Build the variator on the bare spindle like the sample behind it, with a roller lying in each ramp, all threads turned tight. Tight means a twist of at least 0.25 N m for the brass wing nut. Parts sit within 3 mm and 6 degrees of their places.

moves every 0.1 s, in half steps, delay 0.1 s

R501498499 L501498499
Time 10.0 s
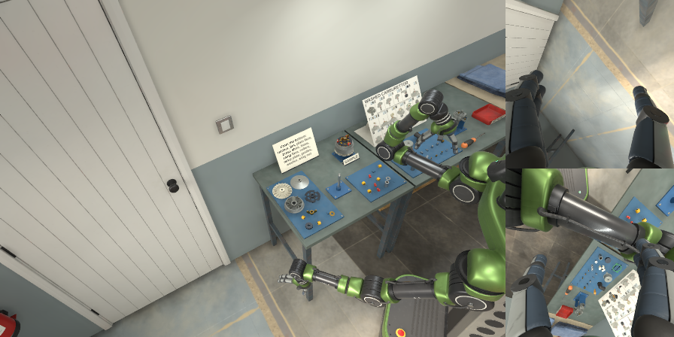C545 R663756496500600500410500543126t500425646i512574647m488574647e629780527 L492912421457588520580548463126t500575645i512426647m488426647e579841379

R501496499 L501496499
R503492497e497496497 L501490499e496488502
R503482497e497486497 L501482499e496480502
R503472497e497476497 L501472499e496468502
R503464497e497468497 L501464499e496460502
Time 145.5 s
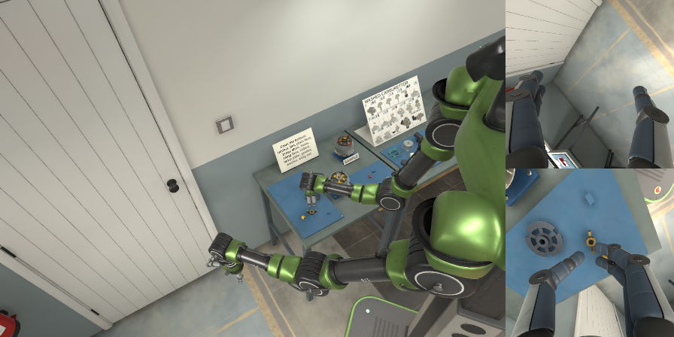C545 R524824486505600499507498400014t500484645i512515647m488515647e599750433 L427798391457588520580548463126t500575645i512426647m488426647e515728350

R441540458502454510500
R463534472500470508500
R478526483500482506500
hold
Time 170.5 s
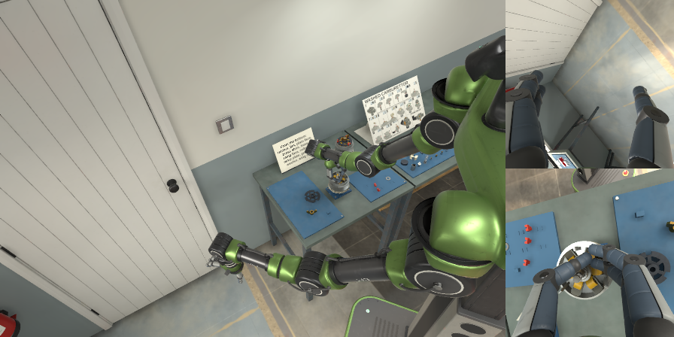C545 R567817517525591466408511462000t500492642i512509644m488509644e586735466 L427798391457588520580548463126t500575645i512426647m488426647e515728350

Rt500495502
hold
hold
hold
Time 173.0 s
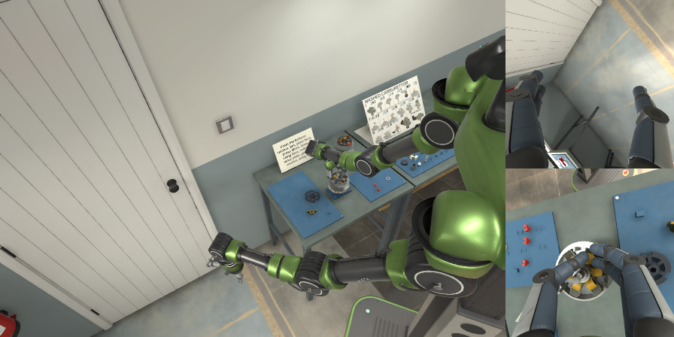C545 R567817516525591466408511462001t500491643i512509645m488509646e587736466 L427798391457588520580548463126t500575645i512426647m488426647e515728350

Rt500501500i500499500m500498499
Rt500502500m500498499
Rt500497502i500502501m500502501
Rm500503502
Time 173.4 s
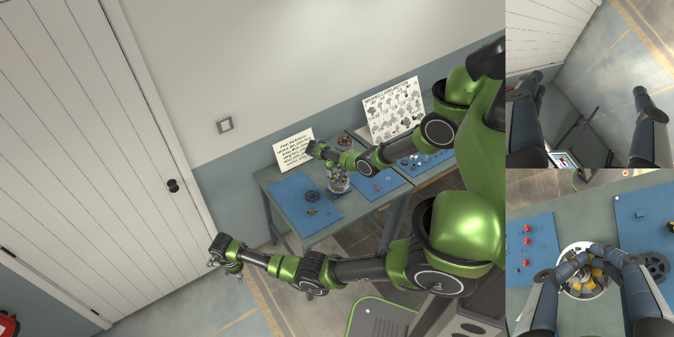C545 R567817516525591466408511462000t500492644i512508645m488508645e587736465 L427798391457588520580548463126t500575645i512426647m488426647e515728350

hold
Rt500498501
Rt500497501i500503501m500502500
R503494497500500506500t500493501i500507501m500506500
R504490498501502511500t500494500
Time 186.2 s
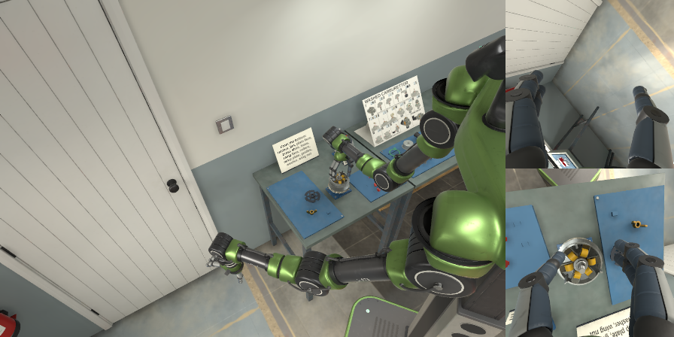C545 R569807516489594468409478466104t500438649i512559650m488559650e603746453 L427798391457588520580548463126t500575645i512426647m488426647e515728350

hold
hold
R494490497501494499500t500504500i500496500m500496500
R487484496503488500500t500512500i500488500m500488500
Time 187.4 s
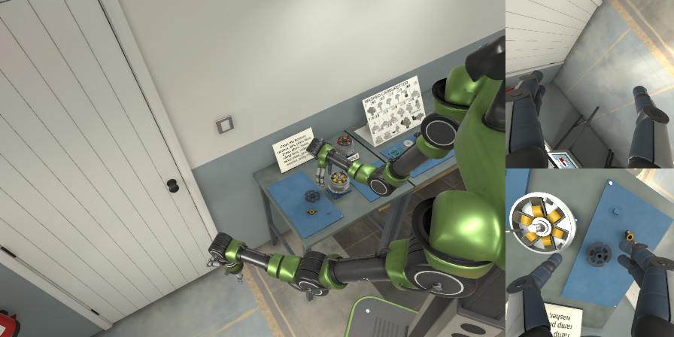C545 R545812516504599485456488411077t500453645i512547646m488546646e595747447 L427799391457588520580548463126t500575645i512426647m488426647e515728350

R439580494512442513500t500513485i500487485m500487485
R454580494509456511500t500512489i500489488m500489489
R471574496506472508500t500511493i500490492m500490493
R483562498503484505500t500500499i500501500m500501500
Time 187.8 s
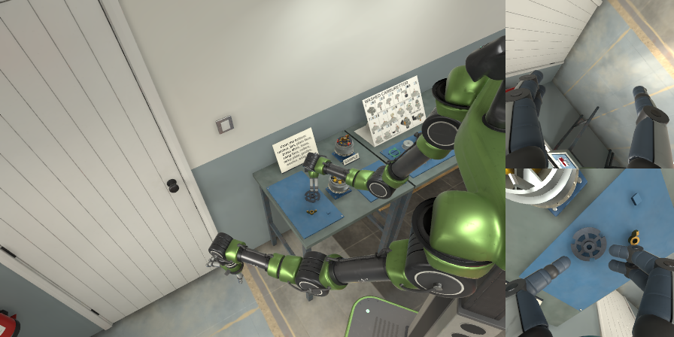C545 R534826516502600492490493401045t500468631i512531632m488530632e593746447 L427798391457588520580548463126t500575645i512426647m488426647e515728350

R493546499502492504500t500507497i500494498m500494498
R499530499t500502499i500498499m500498499
Rt500508497i500494498m500494498
R501504499t500502501i500497500m500497500
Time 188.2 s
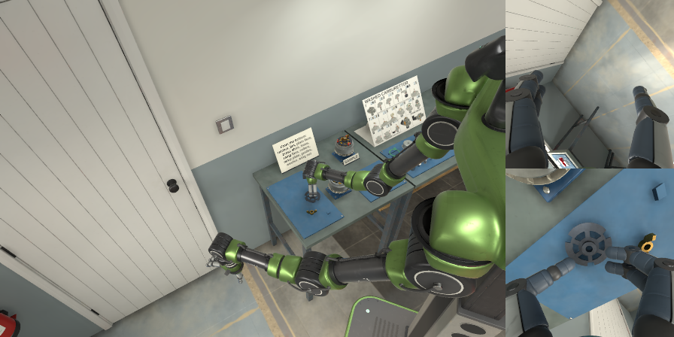C545 R532835516500600493495493400036t500474629i512526630m488526630e591745448 L427798391457588520580548463126t500575645i512426647m488426647e515728350

Rt500503499i500497499m500497499
Rt500507497i500494498m500494498
Rt500499501i500499501m500500501
Rm500501501
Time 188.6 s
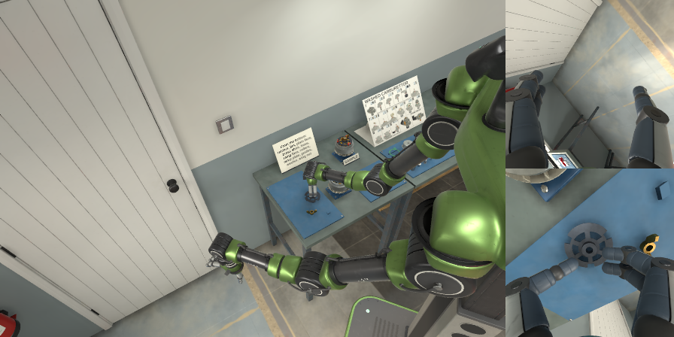C545 R532835516500600493495493400026t500479627i512522629m488521629e591745448 L427798391457588520580548463126t500575645i512426647m488426647e515728350

hold
Rt500498501
Ri500501500
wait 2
R501510499
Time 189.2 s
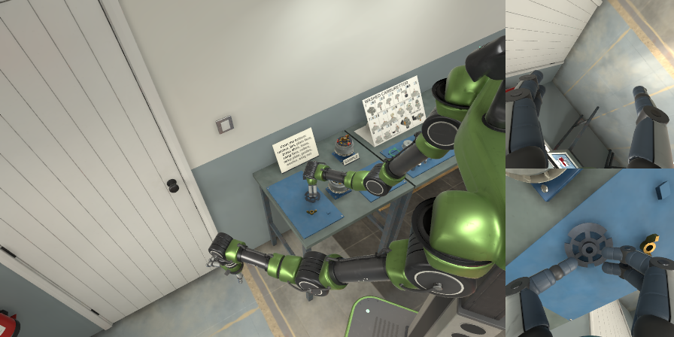C545 R532835516500600493495493400031t500475630i512524631m488523630e591745448 L427798391457588520580548463126t500575645i512426647m488426647e515728350

R503522500501498501500
R503532500
R504534498
R503530497
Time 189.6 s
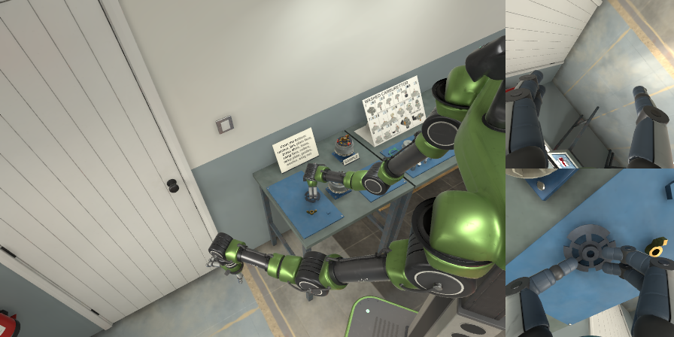C545 R532840516500600494496494400031t500475630i512524631m488523630e589744450 L427798391457588520580548463126t500575645i512426647m488426647e515728350

R501524499
R501514499
hold
hold
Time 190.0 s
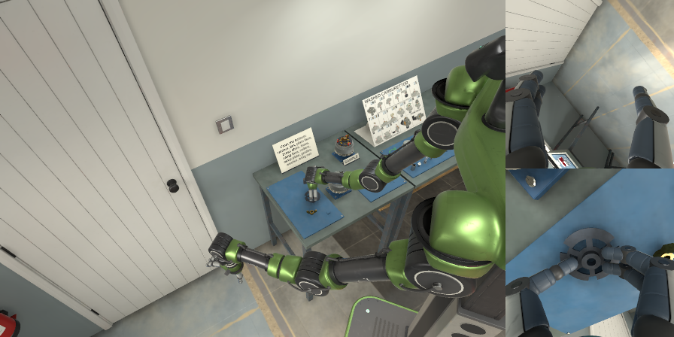C545 R532844516499600494496494400031t500475630i512524631m488523630e587742452 L427798391457588520580548463126t500575645i512426647m488426647e515728350

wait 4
R500498500
hold
hold
hold
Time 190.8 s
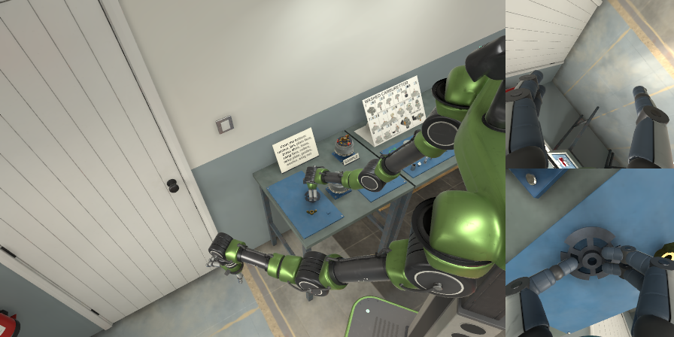C545 R532844516499600494496494400031t500475630i512524631m488523630e587742452 L427798391457588520580548463126t500575645i512426647m488426647e515728350

Rt500504500i500496500m500496500
Rt500505500i500495500m500495500
Rt500505500i500495500
Rt500505500i500495500m500495500
Rt500505500i500495500m500495500
Rt500505500i500495500m500495500
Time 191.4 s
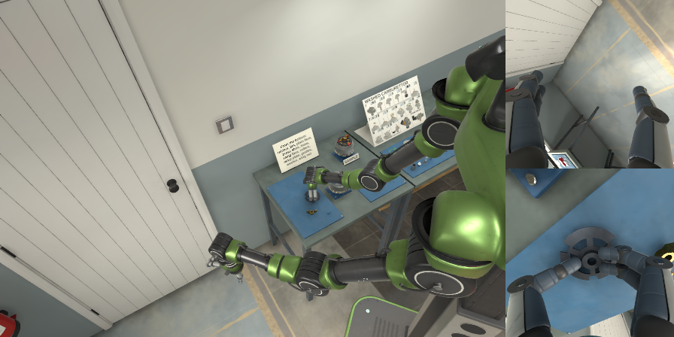C545 R532844516499600494496494400020t500481630i512518631m488518630e587742452 L427798391457588520580548463126t500575645i512426647m488426647e515728350

Rt500502499i500499499m500499500
R503500497t500505497i500497498m500497498
Rt500508495i500495497m500495497
Rt500508495i500494497
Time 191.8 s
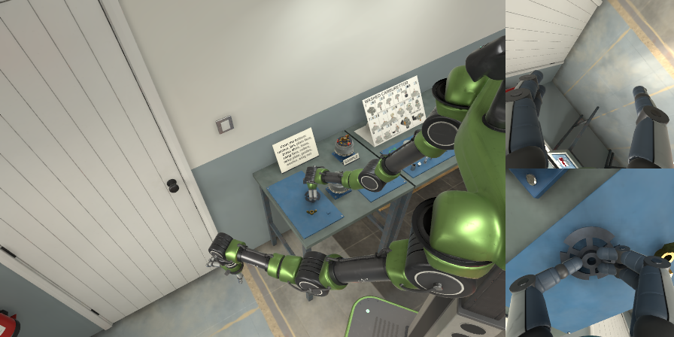C545 R532844516499600494496494400019t500482630i512518631m488518631e587742452 L427798391457588520580548463126t500575645i512426647m488426647e515728350

Rt500509495i500493497m500494497
hold
R503500500
hold
hold
R503500497
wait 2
R501488499
R503478497
R503462500
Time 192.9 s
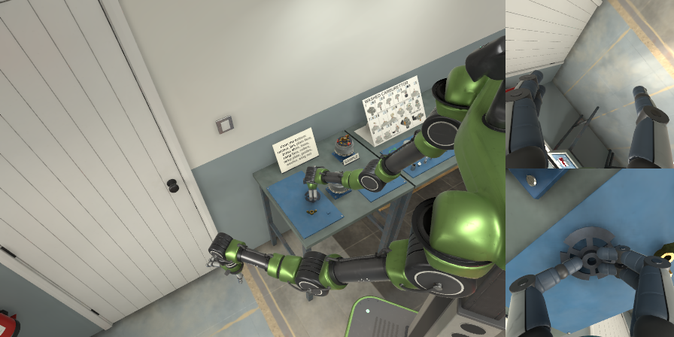C545 R532843516499600494496494400019t500482630i512518631m488518631e588743451 L427799391457588520580548463126t500575645i512426647m488426647e515728350

R506446500
R513424501
R521402503
R537392506
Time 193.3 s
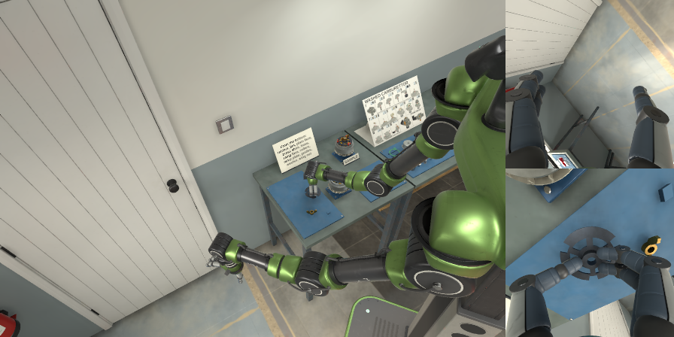C545 R533831516499600494496494400019t500482630i512518631m488518631e594746446 L427798391457588520580548463126t500575645i512426647m488426647e515728350

R553390510
R569400516
R578412518
R578434518
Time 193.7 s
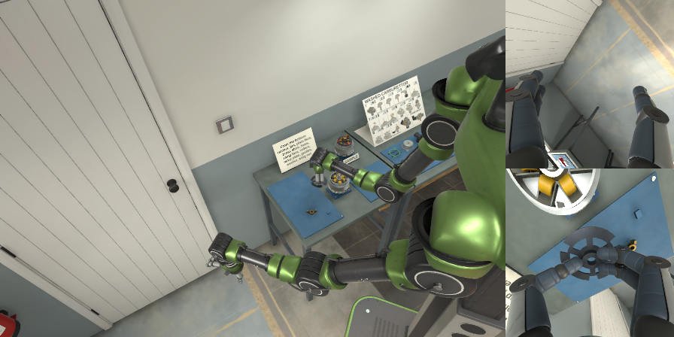C545 R544812519499600494496494400019t500482630i512518631m488518631e603750441 L427798391457588520580548463126t500575645i512426647m488426647e515728350

R569454516
R552476511
R534492507
hold
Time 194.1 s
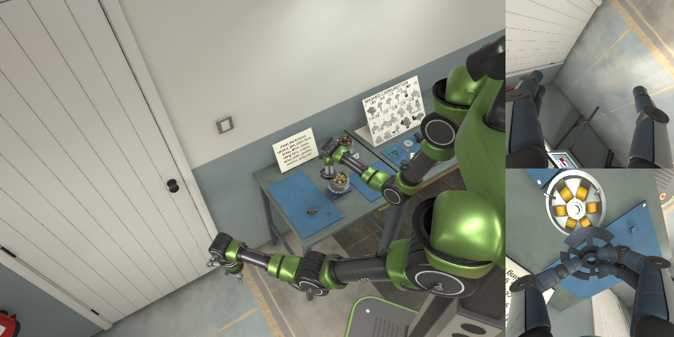C545 R554807522499600494496494400019t500482630i512518631m488518631e608751439 L427798391457588520580548463126t500575645i512426647m488426647e515728350

hold
hold
R501498499
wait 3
R516498501
R529500504
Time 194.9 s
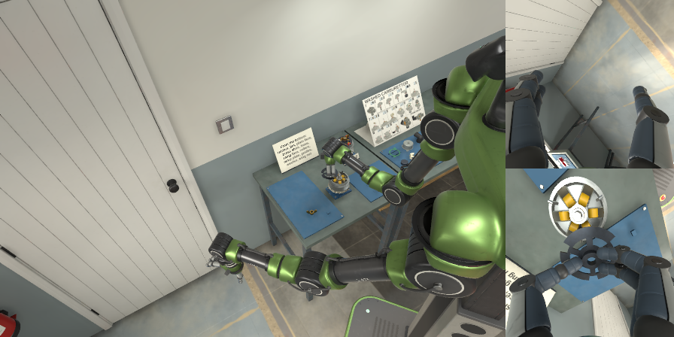C545 R556807522499600494496494400019t500482630i512518631m488518631e608751439 L427798391457588520580548463126t500575645i512426647m488426647e515728350

R549502509
R562502512503502500500
R560504511
R550506507
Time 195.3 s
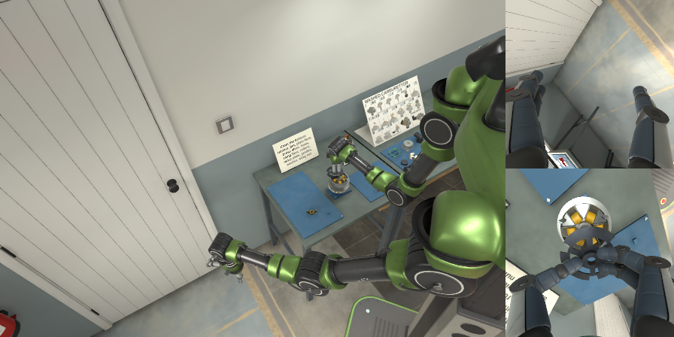C545 R565808524499600495495495400019t500482630i512518631m488518631e612752436 L427798391457588520580548463126t500575645i512426647m488426647e515728350

R529512504
R516518501
R506520500
R501516499
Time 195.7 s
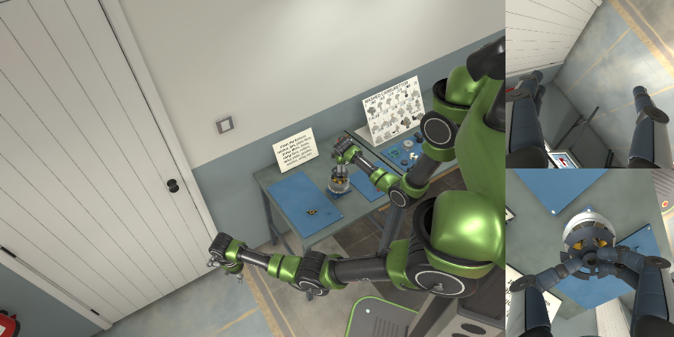C545 R569811525500600495495495400019t500482630i512518631m488518631e613752436 L427798391457588520580548463126t500575645i512426647m488426647e515728350

R501512499
R503508497
hold
hold
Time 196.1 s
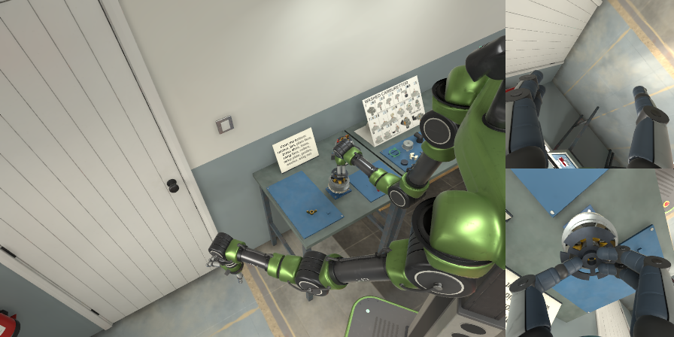C545 R569813525500600495495495400019t500482630i512518631m488518631e613752436 L427798391457588520580548463126t500575645i512426647m488426647e515728350

hold
R500512497
R501526499
R501534499
R501528499
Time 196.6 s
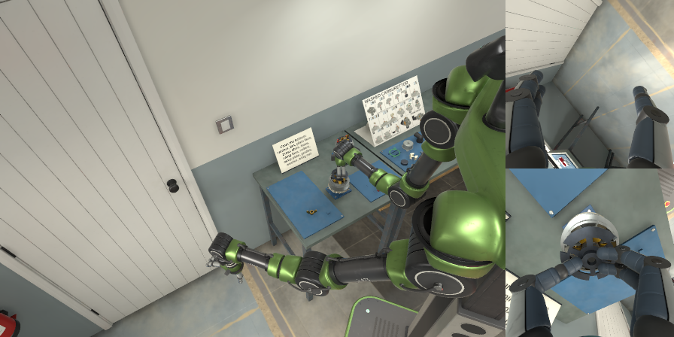C545 R569816525500600495495495400019t500482630i512518631m488518631e613752436 L427798391457588520580548463126t500575645i512426647m488426647e515728350

R501518499
R501506499
hold
hold
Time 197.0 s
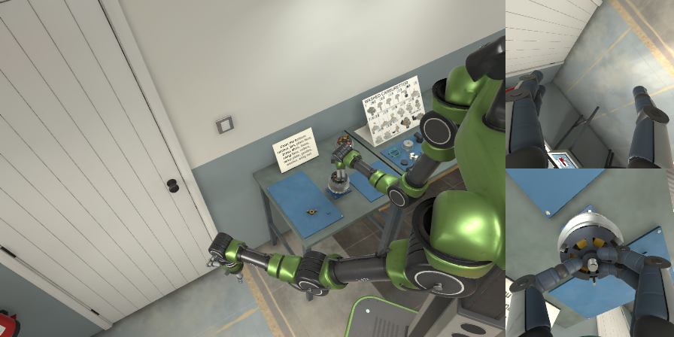C545 R569820525500600495495495400019t500482630i512518631m488518631e612752436 L427798391457588520580548463126t500575645i512426647m488426647e515728350

Rt500504498i500497499m500497499
Rt500501500i500499500m500499500
Rt500498500i500502500m500502500
Rt500497500i500503500m500503500
Rt500496500i500503500m500504500
hold
Rm500501500
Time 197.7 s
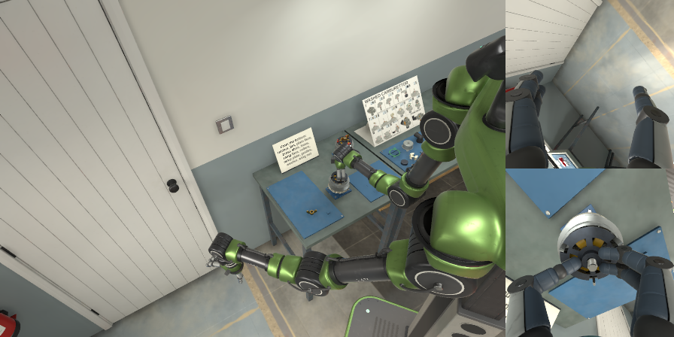C545 R569820525500600495495495400025t500479630i512520631m488521631e612752436 L427798391457588520580548463126t500575645i512426647m488426647e515728350

hold
R501490499
R501472499
R506458500500512500500
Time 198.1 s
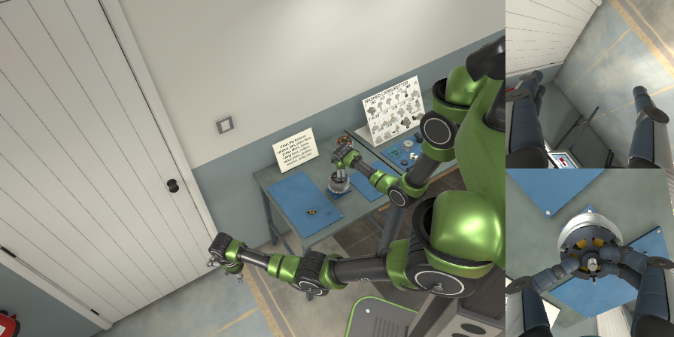C545 R569818525500600495495495400026t500478630i512521631m488521631e613752436 L427798391457588520580548463126t500575645i512426647m488426647e515728350

R513448501500536500500
R521454503500568500500
R529466507500598500500
R536482511501618499500
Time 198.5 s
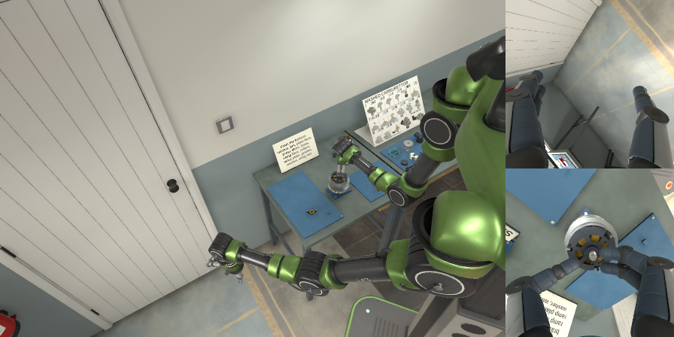C545 R572810525497600495460495408027t500477630i512521631m488521631e611752438 L427798391457588520580548463126t500575645i512426647m488426647e515728350

R539492513501628499500
R539500513501630499500
R539504513501632499500
R538508515501630499500
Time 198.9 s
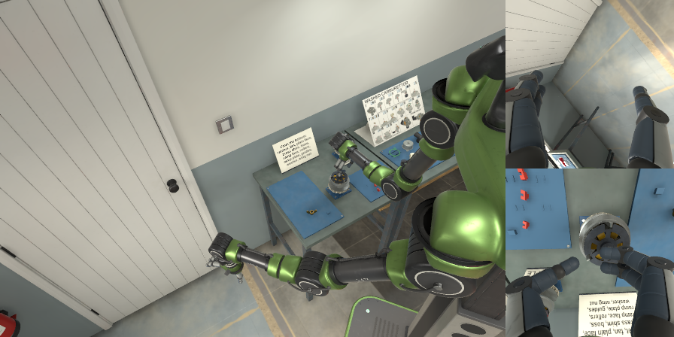C545 R578810528495600499406495465027t500477630i512521631m488521631e607749447 L427798391457588520580548463126t500575645i512426647m488426647e515728350

R535510523503626503500
R530516538509624508500
R526520555516624515500
R526522561518624519500
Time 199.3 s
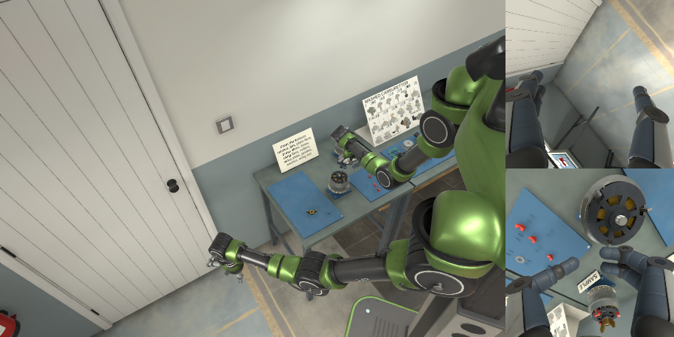C545 R584813535493599509409490541027t500477630i512521631m488521631e606745458 L427798391457588520580548463126t500575645i512426647m488426647e515728350

R527522554515626519500
R533520535508626518500
R538518518499626516500
R542514498491626513500
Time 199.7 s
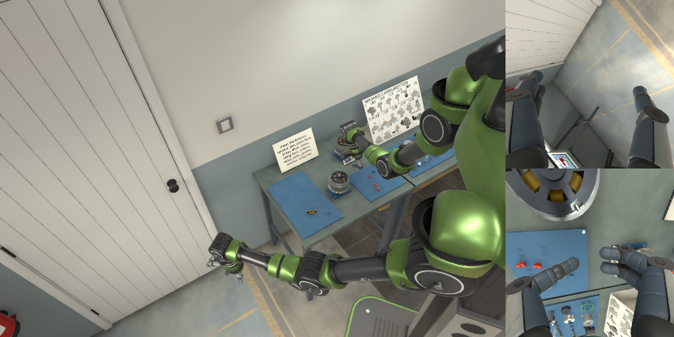C545 R589817543495598521466479592027t500477630i512521631m488521631e609742465 L427798392457588520580548463126t500575645i512426647m488426647e515728350

R546512482482626511500
R548510468475626510500
R550510459472622507500
R548512465475622507500
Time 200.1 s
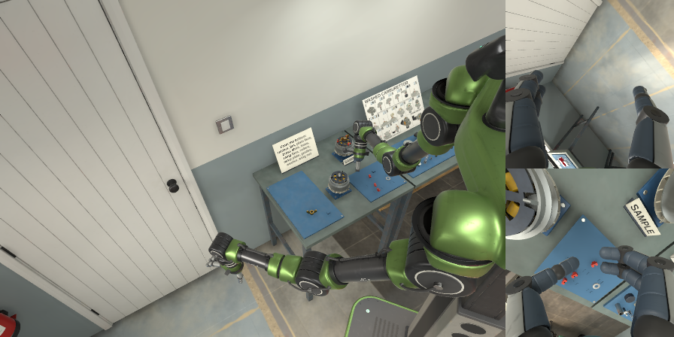C545 R597820539501600509542491590027t500477630i512521631m488521631e615743466 L427798391457588520580548463126t500575645i512426647m488426647e515728350

R544516480485624505500
R541522496493628505500
R540524506497630503500
R537526509500632503500
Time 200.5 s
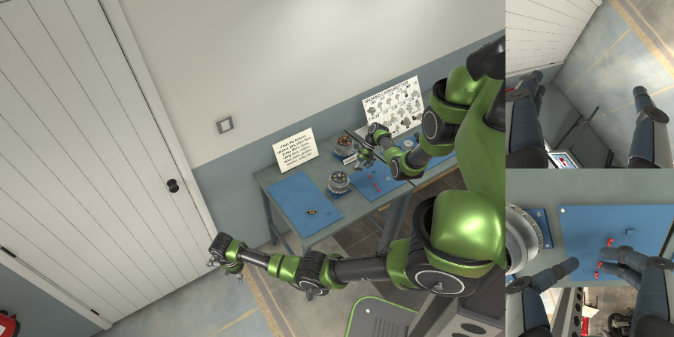C545 R605824537502600500594498534027t500477630i512521631m488521631e621746459 L427798391457588520580548463126t500575645i512426647m488426647e515728350

R537528509501632501500
R537530509501630501500
R537530509503628500500
R536532508503618500500
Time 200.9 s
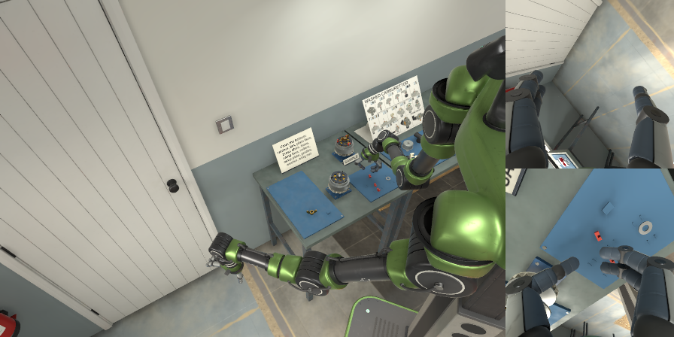C545 R611829539500600499589499454027t500477630i512521631m488521631e622750449 L427798391457588520580548463126t500575645i512426647m488426647e515728350

R530530508503600500500
R523526507506576500500
R516522503504550498500
R510516501503528500500
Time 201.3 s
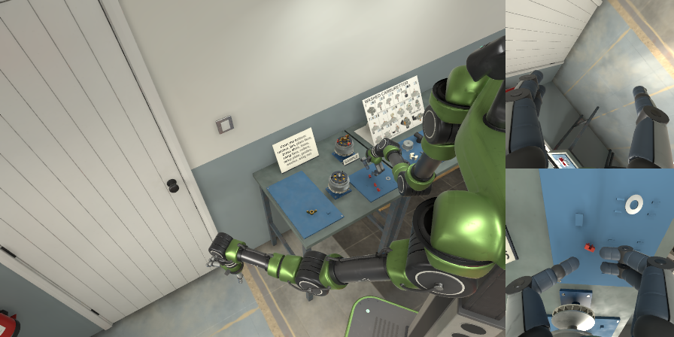C545 R616835541500600500554500416027t500477630i512521631m488521631e622751444 L427798391457588520580548463126t500575645i512426647m488426647e515728350

R506508500501512499500
hold
hold
R500498497
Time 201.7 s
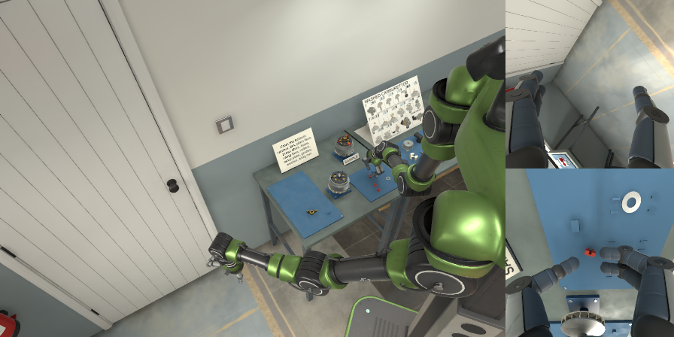C545 R616836541500600501550500413027t500477630i512521631m488521631e622751444 L427798391457588520580548463126t500575645i512426647m488426647e515728350

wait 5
R501498496
hold
hold
hold
R501512499499506501500t500501500i500499500
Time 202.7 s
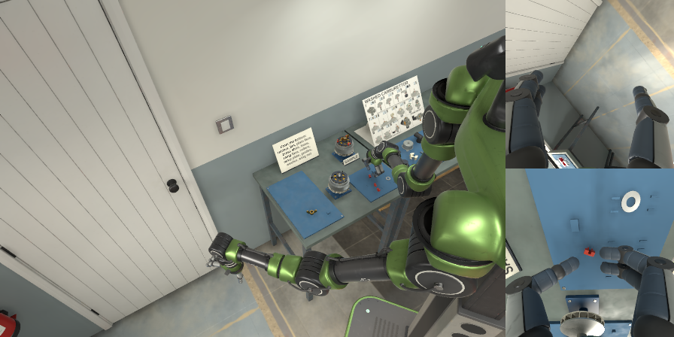C545 R616836541500600501550500413027t500477630i512521631m488521631e622751444 L427798391457588520580548463126t500575645i512426647m488426647e515728350

R501524499499510501500t500503498i500498499m500498499
R501534499499512501500t500502500m500498500
R501536499500508500500t500503499i500498499m500498499
R500532497t500504498i500497499m500497499
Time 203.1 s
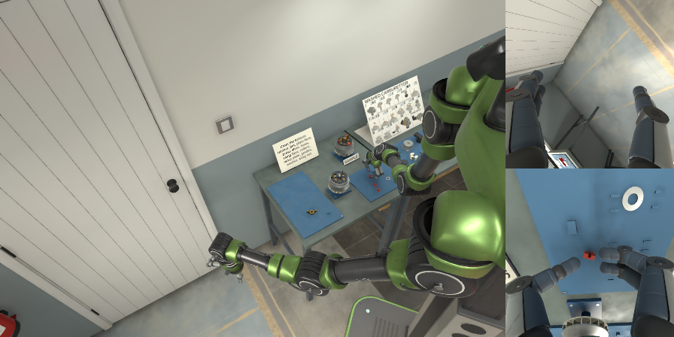C545 R616840541500600500545500411023t500480629i512519630m488520630e622750446 L427798391457588520580548463126t500575645i512426647m488426647e515728350

R500526497t500500501i500500501m500499500
Rt500499501i500500501
R501504499
Rt500499500
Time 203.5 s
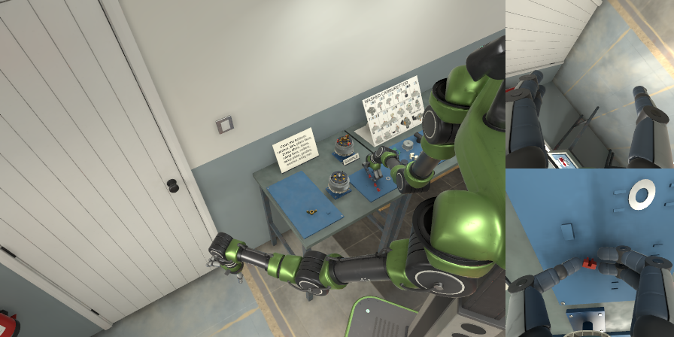C545 R616845541500600500544500410021t500480630i512519631m488519630e622750448 L427798391457588520580548463126t500575645i512426647m488426647e515728350

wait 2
Rt500505500i500494499m500495500
hold
Rt500505500
Rt500501500i500499500m500499500
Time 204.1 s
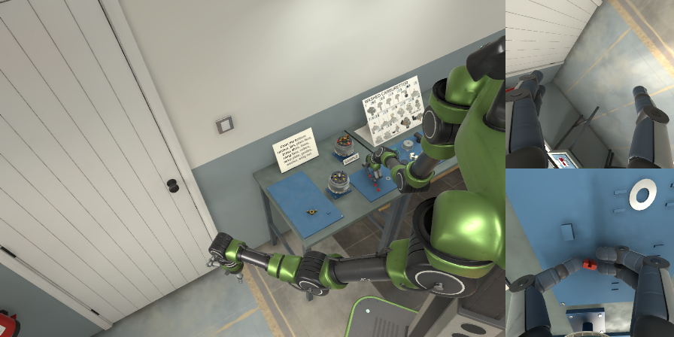C545 R616845541500600500544500410014t500484630i512514630m488515630e622750448 L427798391457588520580548463126t500575645i512426647m488426647e515728350

Rt500502498i500499499m500498499
Rt500504497i500498499m500497498
R501494499t500505497m500496498
R501482499i500497499
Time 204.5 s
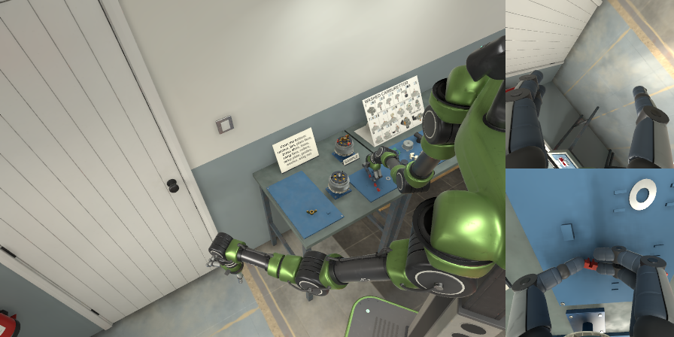C545 R616845541500600500544500410011t500485628i512513629m488515630e622750448 L427798391457588520580548463126t500575645i512426647m488426647e515728350

R497470497m500495498
R491460495500494500500t500503499
R474450493500484500500
R453436490500470500500i500499500
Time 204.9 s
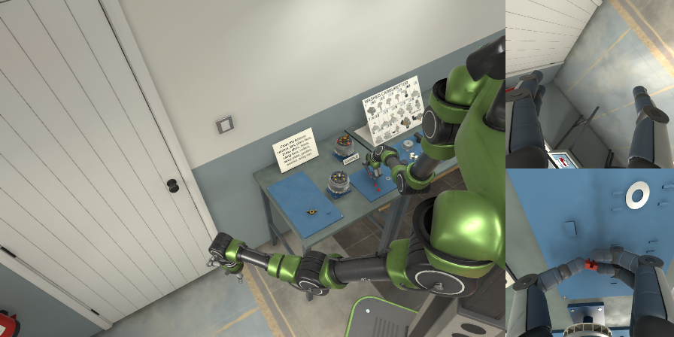C545 R615840541500600500546500411009t500486628i512510629m488515630e621751445 L427798391457588520580548463126t500575645i512426647m488426647e515728350

R431426487500456500500
R414424482500446500500
R404424481500440500500
R398426482499436501500
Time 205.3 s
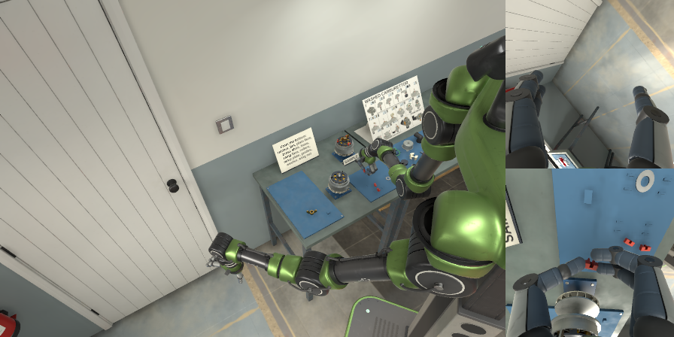C545 R602827539500600500568500427009t500486628i512510629m488515630e619752441 L427798391457588520580548463126t500575645i512426647m488426647e515728350

R398432482499436501500
R403440483499438501500
R413452484500444503500t500503499
R425466484500452503500
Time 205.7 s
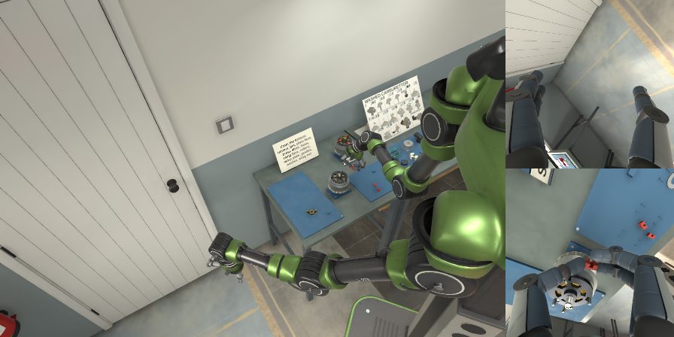C545 R584816536501600500591499459009t500486628i512510629m488515630e616751444 L427798391457588520580548463126t500575645i512426647m488426647e515728350

R444482488499464501500m500494498
R464496492499476501500
R481504494499488501500
Rt500502499
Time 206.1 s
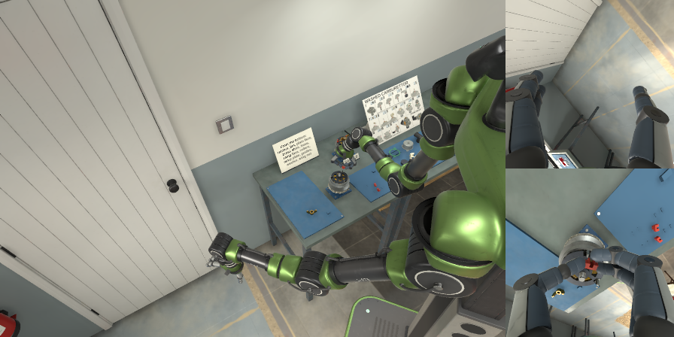C545 R574813534500600500598500479009t500486629i512510629m488515631e614750447 L427798391457588520580548463126t500575645i512426647m488426647e515728350

R499500499
Rt500502500m500495498
R501498499i500501501
hold
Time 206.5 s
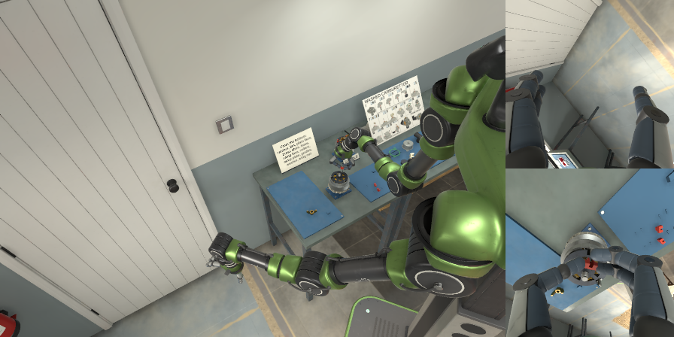C545 R574813534500600499598500480009t500485629i512510629m488514631e614750447 L427798391457588520580548463126t500575645i512426647m488426647e515728350

hold
Rm500496498
Rt500502499
Ri500501500m500497498
hold
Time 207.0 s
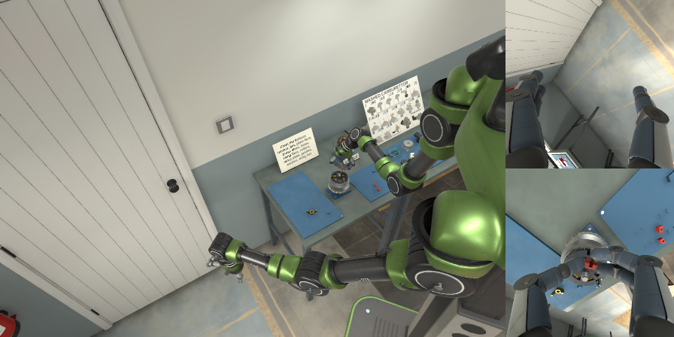C545 R574813534500600499598500480010t500485630i512510630m488514630e614750447 L427798391457588520580548463126t500575645i512426647m488426647e515728350

hold
R503506497501494499500
R503512497501490499500m500496498
R503518497501490499500
